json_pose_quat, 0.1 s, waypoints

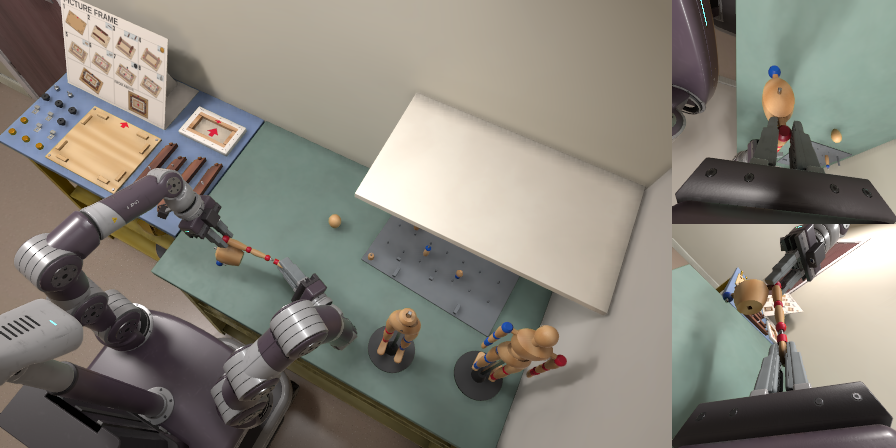R 379 -115 147, 36 93 5, 34 -17 92, 11. L 352 47 187, 4 -45 -89, 99 16 -4, 20. Base. Camera 56 -439 1284, 39 21 -90, 49 -87 0
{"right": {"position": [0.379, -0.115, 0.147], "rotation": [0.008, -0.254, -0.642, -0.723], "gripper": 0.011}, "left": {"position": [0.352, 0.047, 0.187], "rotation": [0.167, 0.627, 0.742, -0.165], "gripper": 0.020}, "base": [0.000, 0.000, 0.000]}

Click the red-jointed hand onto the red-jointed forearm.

{"right": {"position": [0.378, -0.106, 0.149], "rotation": [0.003, -0.256, -0.643, -0.722], "gripper": 0.000}, "left": {"position": [0.353, 0.047, 0.187], "gripper": 0.000}}
